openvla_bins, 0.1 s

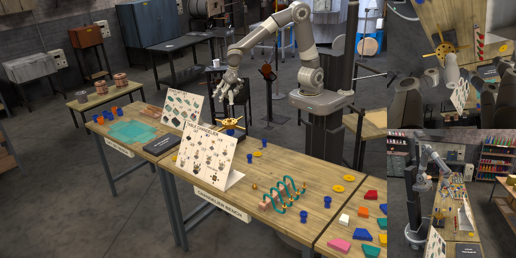R 234 -217 1923, -1 77 64, -89 29 -36, 27, tips 0 -26 175, 30 94 176, 0 24 177, -30 108 170. Base. Camera 1958, -14 -88 -46

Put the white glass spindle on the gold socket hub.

125 123 142 128 128 128 21 128 128 128 128 128 128 128 128 128 128 128 128 128 128 128
